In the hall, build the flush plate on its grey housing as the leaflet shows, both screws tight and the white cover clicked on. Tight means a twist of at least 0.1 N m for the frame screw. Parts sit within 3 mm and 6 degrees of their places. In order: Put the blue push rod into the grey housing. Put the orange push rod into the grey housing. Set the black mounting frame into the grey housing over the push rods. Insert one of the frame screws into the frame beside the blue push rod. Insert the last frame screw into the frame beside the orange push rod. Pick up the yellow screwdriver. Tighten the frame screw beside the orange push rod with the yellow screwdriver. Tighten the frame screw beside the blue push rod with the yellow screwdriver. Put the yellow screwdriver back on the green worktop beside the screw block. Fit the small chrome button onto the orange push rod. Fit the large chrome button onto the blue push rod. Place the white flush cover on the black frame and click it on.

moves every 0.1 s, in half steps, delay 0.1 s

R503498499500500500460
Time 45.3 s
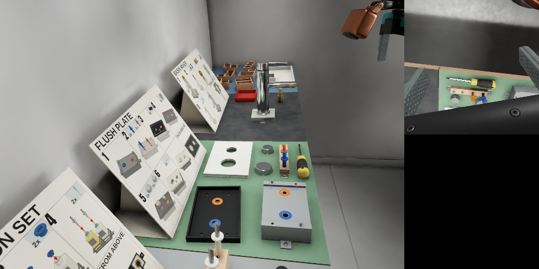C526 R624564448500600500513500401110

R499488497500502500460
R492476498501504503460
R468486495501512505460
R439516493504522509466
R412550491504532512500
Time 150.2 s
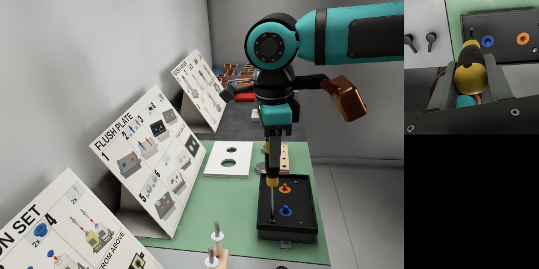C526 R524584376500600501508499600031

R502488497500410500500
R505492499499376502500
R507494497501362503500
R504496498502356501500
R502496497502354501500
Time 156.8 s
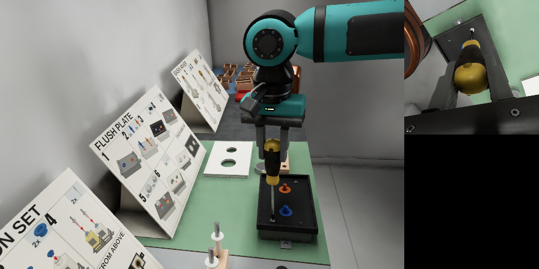C526 R524583376501600500405501532031

R504498500499356502500
R504496498501356503500
R504496498501356503500
R504496498501354503500
R501496498500354500500
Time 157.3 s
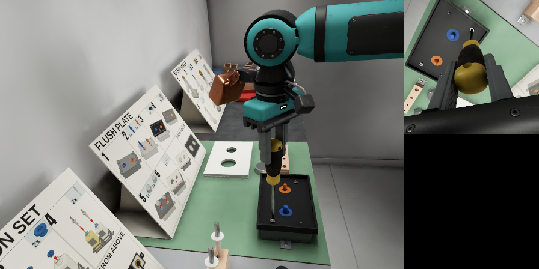C526 R524583376500600500424500435031

R501496498500354500500
R501498498500356500500
R502498497500356500500
R502496497500356500500
R504496498500356500500
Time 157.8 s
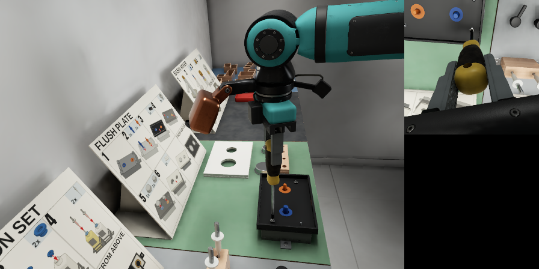C526 R524583376500600501517501402031

R502496501498356499500
R502496501498354499500
R499498502498354499500
R503498499500354500500
R504498498500364500500
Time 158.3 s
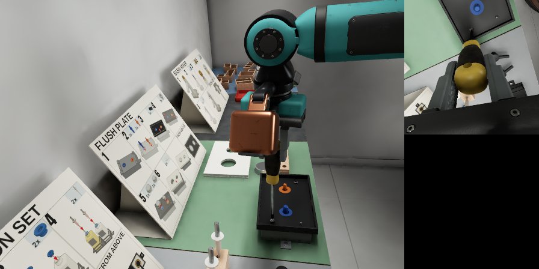C526 R524583377500600500594500465031

R504504498500402500500
R503510499500454500500
R499512497501526498500
R503506499500586500500
R504504498500624500500
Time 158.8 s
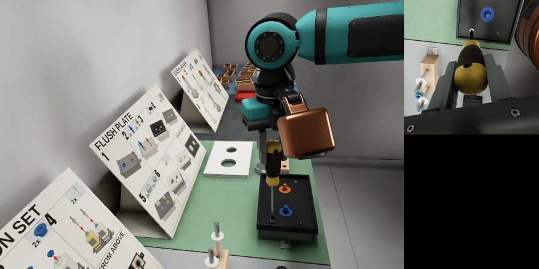C526 R524584376500600500600500506031

R503502499500640500500
R504502498500644500500
R504502498500646500500
R504502498500646500500
R504502498500648500500
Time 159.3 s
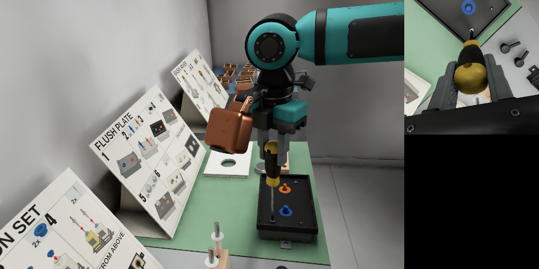C526 R524584377499600500560500420031

R500502500499648497500
R501502498499648497500
R502502497501646498500
R502502497501646498500
R505502499500646500500
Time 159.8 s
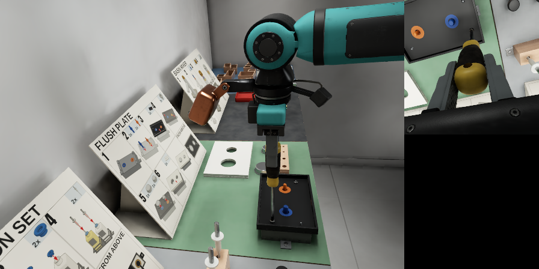C526 R524585377500600500462500408031

R504502498500646500500
R500502496501648498500
R501502494501648498500
R499502497499648497500
R503502499498646499500
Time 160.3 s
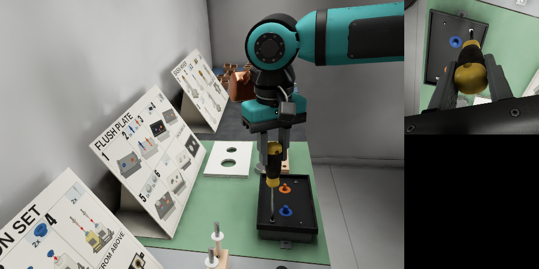C526 R524585376500600500401500486031

R501502498498646499500
R502502497500646500500
R502500497500646500500
R501500498498646499500
R500500500498648499500
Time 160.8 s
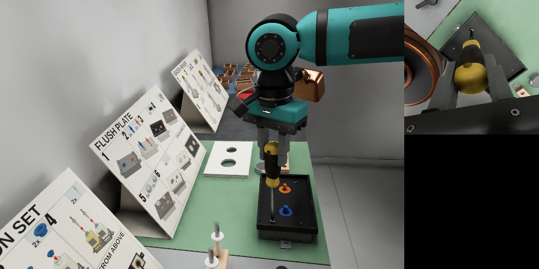C526 R524585376499600501437499578031

R500500500498640499500
R502500497500602500500
hold
hold
hold
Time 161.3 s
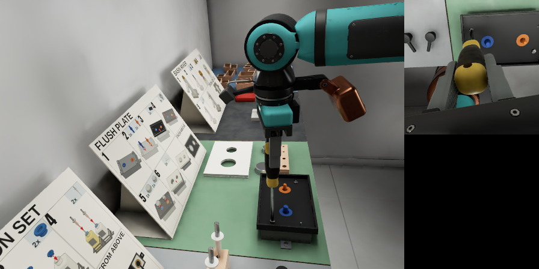C526 R524585376500600501506499600031

hold
hold
R501494498
R500488500498494499500
R500486500498456499500
R505488499499410502500
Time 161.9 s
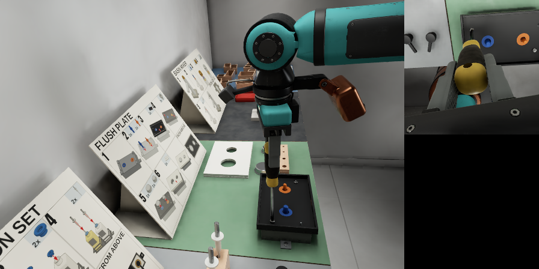C526 R524584376500600500505500600031

R505492499499376502500
R506494494502362501500
R504496498502358501500
R502498497502356501500
R504496498502354501500
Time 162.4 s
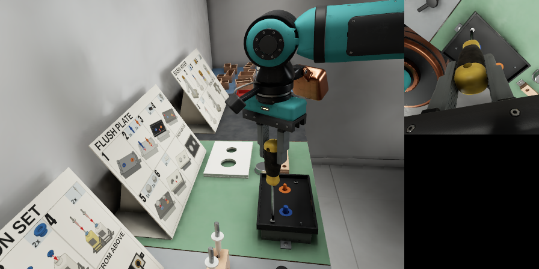C526 R524583376500600500426500568031

R502496497502354501500
R502496497502354501500
R503496502499356502500
R504498500499356502500
R504498500499356502500
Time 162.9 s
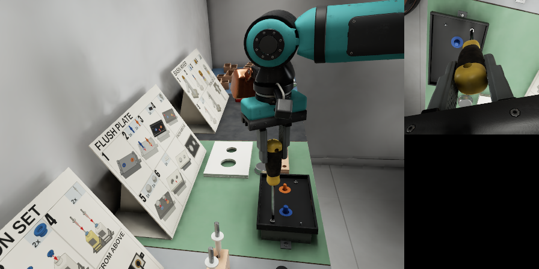C526 R524583376500600500404500471031

R501498498500356500500
R501496498500356500500
R501496498500354500500
R504496500499354502500
R504496500499354502500
